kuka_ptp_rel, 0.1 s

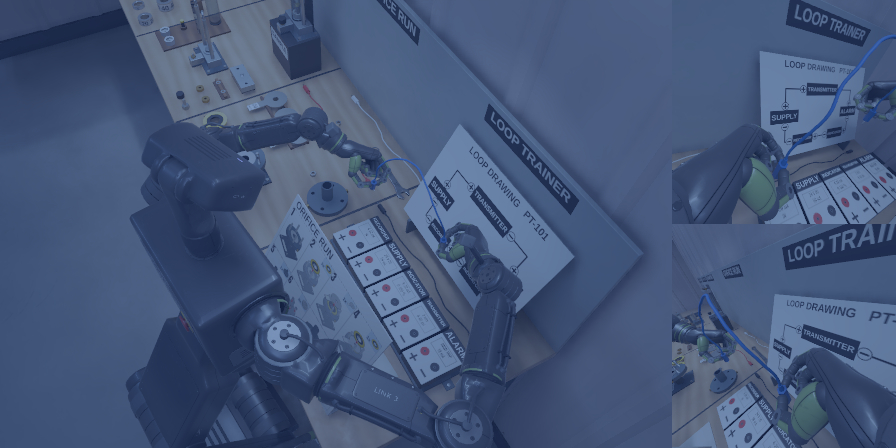R joints 83 64 -84 100 125 -43 13, 488 -156 253, -27 69 -68, 93 38 1, 3, tips 17 33 107, 20 56 108, 7 45 63, -10 43 56, -22 42 50. L joints 40 44 -36 110 76 -57 45, 483 79 208, -18 -72 -67, -97 25 0, 1, tips 16 -35 105, 18 -58 107, 7 -45 63, -10 -44 56, -22 -42 51. Torso joints 457. Base. Camera -86 -566 1294, 32 46 -82, 82 -58 -1

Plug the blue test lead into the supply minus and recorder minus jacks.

R: PTP_REL {A1 -1.43, A2 -1.24, A3 -0.67, A4 1.07, A5 -1.11, A6 1.46, A7 -0.28}
R: GRIP(0.0)
L: PTP_REL {A1 -2.71, A2 1.99, A3 0.93, A4 0.02, A5 2.63, A6 1.11, A7 -3.74}
L: GRIP(0.0)
